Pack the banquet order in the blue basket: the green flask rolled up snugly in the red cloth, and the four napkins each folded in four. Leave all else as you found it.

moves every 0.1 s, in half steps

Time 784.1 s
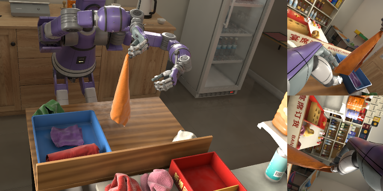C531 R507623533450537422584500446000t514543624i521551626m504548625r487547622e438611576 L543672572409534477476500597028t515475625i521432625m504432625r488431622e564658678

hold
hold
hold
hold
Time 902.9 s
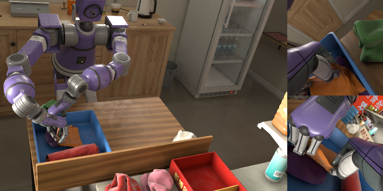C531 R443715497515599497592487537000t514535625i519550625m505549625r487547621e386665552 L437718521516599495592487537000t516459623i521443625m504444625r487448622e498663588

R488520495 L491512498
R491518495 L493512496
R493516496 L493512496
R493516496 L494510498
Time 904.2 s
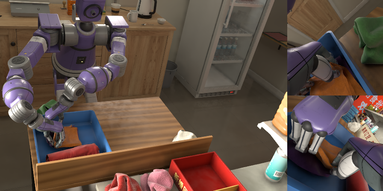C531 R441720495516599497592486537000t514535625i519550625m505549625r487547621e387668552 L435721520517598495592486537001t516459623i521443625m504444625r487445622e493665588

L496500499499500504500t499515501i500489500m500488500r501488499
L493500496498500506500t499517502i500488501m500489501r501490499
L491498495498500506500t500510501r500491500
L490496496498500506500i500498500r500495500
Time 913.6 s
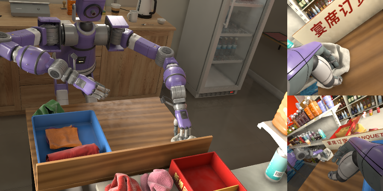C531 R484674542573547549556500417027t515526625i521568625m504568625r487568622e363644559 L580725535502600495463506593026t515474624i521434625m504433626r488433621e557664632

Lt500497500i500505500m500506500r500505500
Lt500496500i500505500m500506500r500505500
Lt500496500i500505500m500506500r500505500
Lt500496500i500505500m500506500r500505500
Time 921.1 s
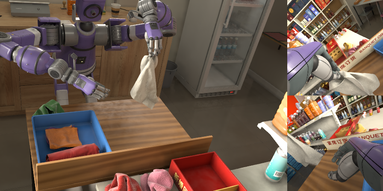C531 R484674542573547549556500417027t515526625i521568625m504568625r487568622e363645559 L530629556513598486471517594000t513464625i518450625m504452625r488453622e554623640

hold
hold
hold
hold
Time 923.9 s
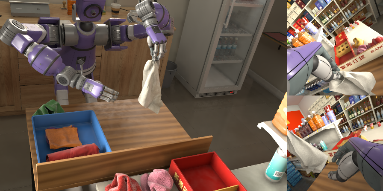C531 R496675537584541537547480414027t515526625i521568625m504568625r487568622e379628557 L535630547516598490449517584000t513464625i518450625m504452625r488453622e550620632

R540504482486508485500e537520485 L515504468501478498500
R540502484486508485500e536532483 L516504469498478499500
R540502484488508484500e533538484 L515502471498476499500
R539502483488510484500e532540485 L514502472500476500500
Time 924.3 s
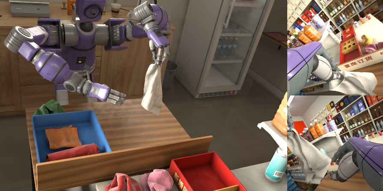C531 R504675533590534528539466414027t515526625i521568625m504568625r487568622e387634553 L538631541518598493436517575000t513464625i518450625m504452625r488453622e545619626

R539502483488510484500e532548485 L513502469500478500500
R539504483486508485500 L515504471500478500500
R539504483486508485500 L515504471498478499500
R540504484486508485500 L516504469498476499500
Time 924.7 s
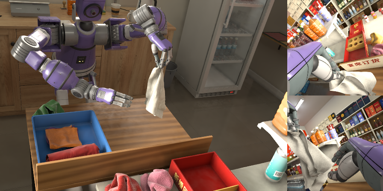C531 R512675529594527519530455416027t515526625i521568625m504568625r487568622e394643551 L541631535519598495425517564000t513464625i518450625m504452625r488453622e539617619

R540502484486508483500 L515502471500478500500
R526502488491506489500 L510502479500484500500
hold
R502498501
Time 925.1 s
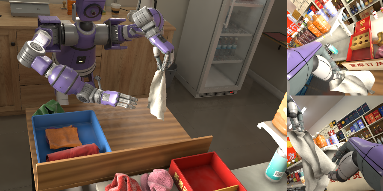C531 R517675527596522515524448418027t515526625i521568625m504568625r487568622e400647550 L543632531519598497419517556000t513464625i518450625m504452625r488453622e534617614

hold
hold
hold
hold
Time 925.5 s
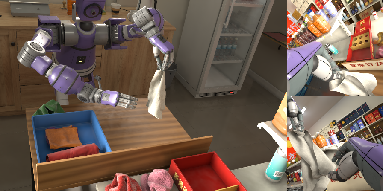C531 R517675527596522515524448418027t515526625i521568625m504568625r487568622e400647550 L543632531519598497419517556000t513464625i518450625m504452625r488453622e534617614

hold
hold
hold
hold
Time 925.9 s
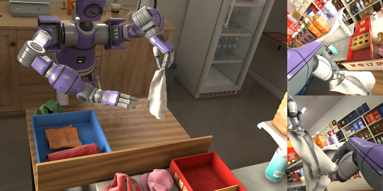C531 R517675527596522515524448418027t515526625i521568625m504568625r487568622e400647550 L543632531519598497419517556000t513464625i518450625m504452625r488453622e534617614

hold
hold
hold
hold
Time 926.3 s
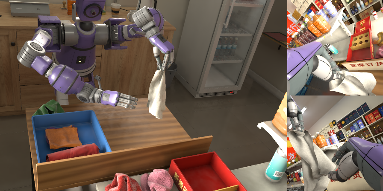C531 R517675527596522515524448418027t515526625i521568625m504568625r487568622e400647550 L543632531519598497419517556000t513464625i518450625m504452625r488453622e534617614

hold
hold
hold
hold
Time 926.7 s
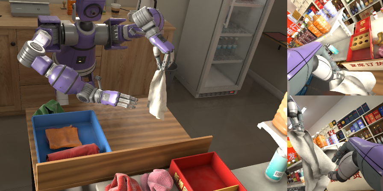C531 R517675527596522515524448418027t515526625i521568625m504568625r487568622e400647550 L543632531519598497419517556000t513464625i518450625m504452625r488453622e534617614

hold
hold
hold
hold
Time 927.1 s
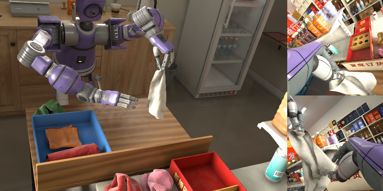C531 R517675527596522515524448418027t515526625i521568625m504568625r487568622e400647550 L543632531519598497419517556000t513464625i518450625m504452625r488453622e534617614

hold
hold
hold
hold
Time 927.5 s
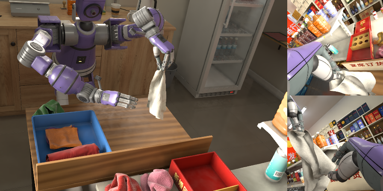C531 R517675527596522515524448418027t515526625i521568625m504568625r487568622e400647550 L543632531519598497419517556000t513464625i518450625m504452625r488453622e534617614

hold
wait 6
R503500500t500503500i500499500
R516502500500498503500r500497500
R530504502502496507500t501508498i500497499m500499500
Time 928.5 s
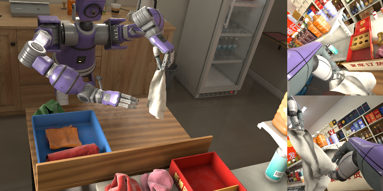C531 R519676527596523516526449418024t515528625i521567625m504568625r487567622e401647550 L543632531519598497419517556000t513464625i518450625m504452625r488453622e534617614

R536506505502496510500t500502499i500498500m500498500r500498500
R533504505502496510500t500503499m500499500r500499500e531486503
R529504504501496508500t500507498i500496499m500499499
R526504504501496508500t501514496i500492498m500497499
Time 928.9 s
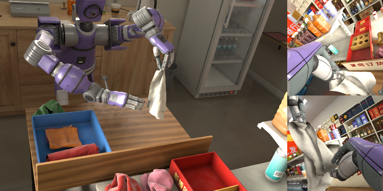C531 R526677528594529519532452418014t515535623i521563625m504566624r487565621e407646551 L543632531519598497419517556000t513464625i518450625m504452625r488453622e534617614

R523504504t501514496m500497499
R523506504t499492502i500503501m500502501
R520506504t499486504m500500501
R520506504
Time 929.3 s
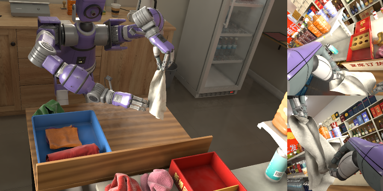C531 R530678529593531520533452419017t515532624i521563625m504565625r487565621e411646551 L543632531519598497419517556000t513464625i518450625m504452625r488453622e534617614

R517506504
R516506503
R514504502
R513504503
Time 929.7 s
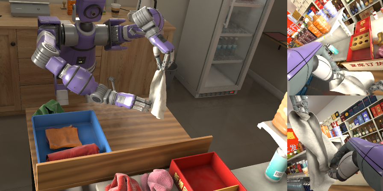C531 R533679530593531520533452419019t515529624i521564625m504564625r487565621e415648552 L543632531519598497419517556000t513464625i518450625m504452625r488453622e534617614

R511506502
R509506502
hold
hold
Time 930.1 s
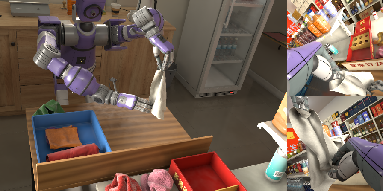C531 R535680530593531520533452419019t515529624i521564625m504564625r487565621e416648552 L543632531519598497419517556000t513464625i518450625m504452625r488453622e534617614

hold
R500500500
hold
hold
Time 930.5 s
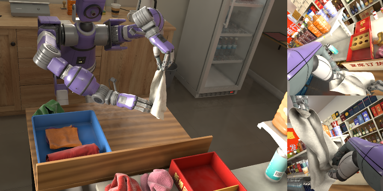C531 R535680530593531520533452418019t515529624i521564625m504564625r487565621e416648552 L543632531519598497419517556000t513464625i518450625m504452625r488453622e534617614

hold
hold
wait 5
R503500500t500505500i500496500m500496500r500495500
R504502501
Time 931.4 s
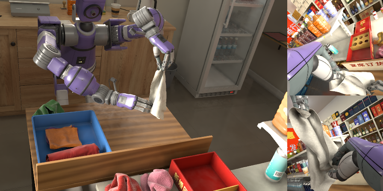C531 R535680530593531520533452419019t515529624i521564625m504564625r487565621e417648552 L543632531519598497419517556000t513464625i518450625m504452625r488453622e534617614

R504502501t500505500i500496500m500496500r500495500
Rt500504500i500496500m500496500r500495500
Rt500504500i500496500m500496500r500495500
Rt500504500i500495500m500495500r500495500
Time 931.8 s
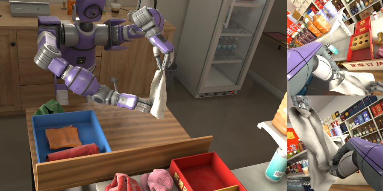C531 R535680530593531520533452419006t515536624i521558625m504558625r487557622e417649552 L543632531519598497419517556000t513464625i518450625m504452625r488453622e534617614

Rt500505500i500495500m500495500r500495500
Rt500505500i500495500m500495500r500495500
Rt500505500i500495500m500495500r500495500
Rt500506500i500494499m500495500r500495500
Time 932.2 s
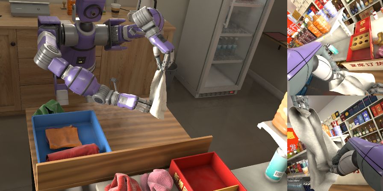C531 R535680530593531520533452419000t515540625i521554626m504552625r487551622e417649552 L543632531519598497419517556000t513464625i518450625m504452625r488453622e534617614

Rt500506499i500493498m500495500r500496500
Ri500495498m500499499
Rt501513495i499491497m500497498
Rt502519493i498488496m500495497
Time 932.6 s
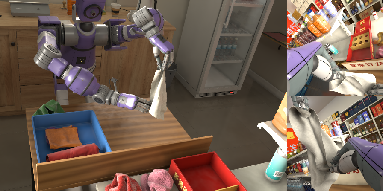C531 R535680530593531520533452419000t515541625i522552626m504550626r487547622e417649552 L543632531519598497419517556000t513464625i518450625m504452625r488453622e534617614

Rt502521492i498487495
hold
hold
hold
R487496502509496505500e486484498 L502502507499508502500
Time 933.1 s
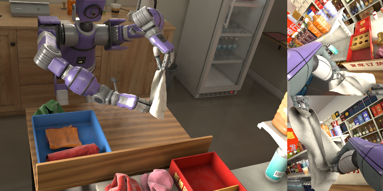C531 R535680530593531520533453418000t515542625i522551626m503549625r487547622e417649552 L543632531519598497419517557000t513464625i518450625m504452625r488453622e534617614

R475492505516490512500e473476495 L504504514497516503500
R468488504521488513500e460474494 L507504519498518506500
R469490505521488513500 L507504519496520507500
R470488504521486513500 L506504518496520507500
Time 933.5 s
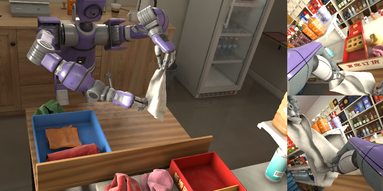C531 R529678532588535532544468416000t515542625i522551626m503549625r487547622e410644551 L544633535514599492427516567000t513464625i518450625m504452625r488453622e541619620

R472484505521486513500 L506506518496520507500
R473486506521488513500 L506506518498518506500
R475484507519488514500 L506504518498518506500e528508535
R475482505519488514500 L504504520496518507500
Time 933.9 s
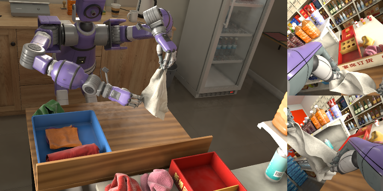C531 R523675534581538545553485417000t515543625i522551626m503549625r487547622e401649550 L545634539509599489436515575000t513464625i518450625m504452625r488453622e547622626

R472482502519488514500 L504504520496518507500
R475482507517488514500 L507506519496518507500
R478478510509490514500 L506506518498518509500
R481476513497492516500 L507506519498516511500
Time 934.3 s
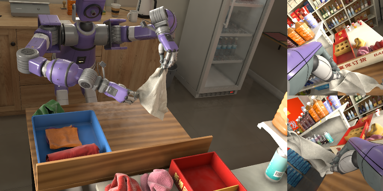C531 R518671535573541554560499420000t515543625i522551626m503549625r487547622e397655550 L545635542502599486445513583000t513464625i518450625m504452625r488453622e552625633

R481472513487494518500 L507504519497514513500
R481468513483496520500 L507504519497512513500
R478464513482498521500 L507504519497512513500
R480462514480498520500 L507504519499512513500
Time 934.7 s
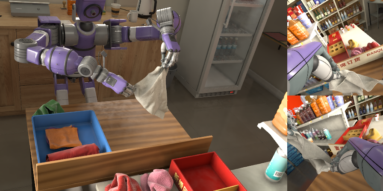C531 R514665538565557550562498422000t514543625i522551626m503549625r487547622e394644551 L546636546491598484452510587000t513464625i518450625m504452625r488453622e556629638

R480460514480496520500 L507504519498514514500
R483458514480496520500 L507506519497514513500
R483458514483496520500 L509506521497512513500
R484456515482496521500 L507504519497512513500
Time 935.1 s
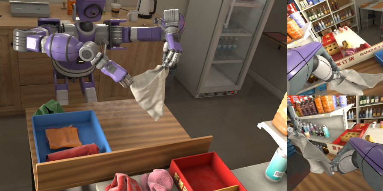C531 R509657540555571543564496424000t514543625i522551626m503549625r487547622e393633553 L547637550481597483459508591000t513464625i518450625m504452625r488453622e559632643

R484456515480496520500 L506504518498514514500
R485456514480496520500 L506506518498514514500
R488458514481496518500 L503506518498512511500
R490458515483496520500 L503506518498512511500
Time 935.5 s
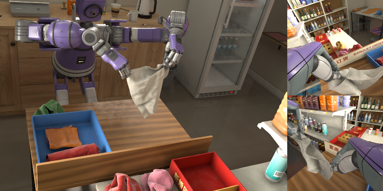C531 R506649543544584533567495426000t514543625i522551626m503549625r487547622e394624556 L548638554471594484467506594000t513464625i518450625m504452625r488453622e561636646

R491458516482496521500 L501508517497512513500
R493462515480498520500 L503510515498512514500
R495466515481496518500e521472516 L498508514498512514500
R497470513483492517500e523482510 L497510513497510516500
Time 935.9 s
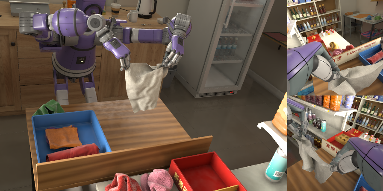C531 R504642545532592524569494428000t514543625i522551626m503549625r487547622e398616560 L547639557461591485474505597000t513464625i518450625m504452625r488453622e562639650

R498470514483486517500e526490507 L494512513497506519500
R499468513481484516500e524492505 L492514512499504520500
R498474514484484515500e526492507 L490516512499504520500
R499472513484486515500e526492507 L485520508497504521500
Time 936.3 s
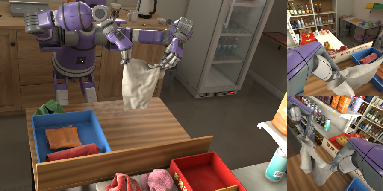C531 R503636548518597514578495437000t514543625i522551626m503549625r487547622e403614561 L545642560447584485478503597000t513464625i518450625m504452625r488453622e564643653

R499474513484484515500e529494506 L482522508497504521500
R499474513484484515500e523490510 L481524507499504520500
R498476511484484515500e522484514 L481526507499504520500
R498476511483484514500e525488511 L478526504499504520500
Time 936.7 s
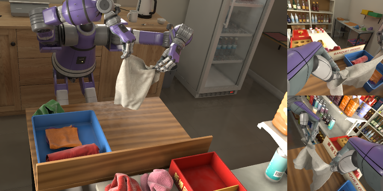C531 R503630550506600504585497447000t514544625i522551626m503549625r487547622e408612563 L540647561435575486480502598000t513464625i518450625m504452625r488453622e565647657

R499478510483486514500e528496508 L478526504497504521500
R499480510484486515500 L476528500497504521500
R501480508484486515500 L476530500497502521500
R499482510482486511500 L473530500499502520500e501512520
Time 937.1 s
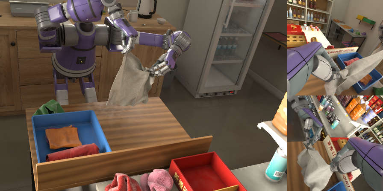C531 R502626551496600492590500456000t514544625i522551626m503549625r487547622e413610565 L535652562424564486482500598000t513464625i518450625m504452625r488453622e565652661

R498484509481486510500 L467532498497502519500
R499486507479486509500 L463534494497500519500
R500488506481488507500e509496505 L458540490497500519500
R500488506481488507500e510502501 L457542489497500519500
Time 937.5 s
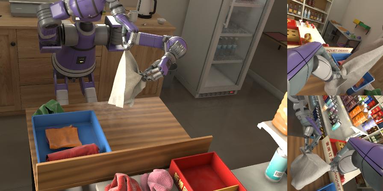C531 R502623552492597477594499465000t514544625i522551626m503550625r487547622e415607567 L526659560416553485483500599000t513464625i518450625m504452625r488453622e565655663

R499490504482488508500e509502502 L455540488497500519500
R500492503 L471524494
R500496503496498502500 L489508498499500504500
L500500500
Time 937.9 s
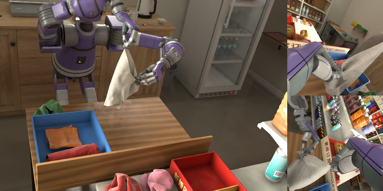C531 R502622553490595471595500469000t514544625i522551626m503550625r487547622e416607568 L521663559413547485483500598000t513464625i518450625m504452625r488453622e565657663

hold
hold
Lt503480492
L500500500t503488495i502504498m500498499r499493501
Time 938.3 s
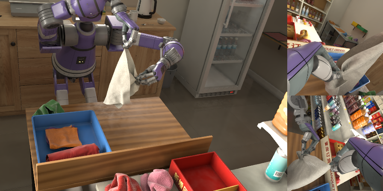C531 R502622553490595471595500469000t514544625i522551626m503550625r487547622e416607568 L521663559413547485483500598000t513464625i518450625m504452625r488453622e565658663

Lt502505499i502488501m500484501r499483501
Lt501516500i502479501m500478501r499475500
Lt501520500i501479500m500484499r500480499
Lt500513500i501485499m500488499r501488499
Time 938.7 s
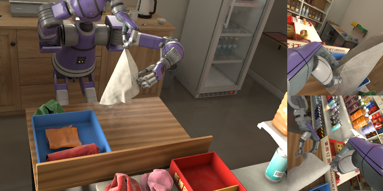C531 R502622553490595471595500469000t514544625i522551626m503550625r487547622e416607568 L521663559413547485483500598033t515478624i521430626m504432625r487428622e565658663

Lt500505500i500494499
hold
hold
hold
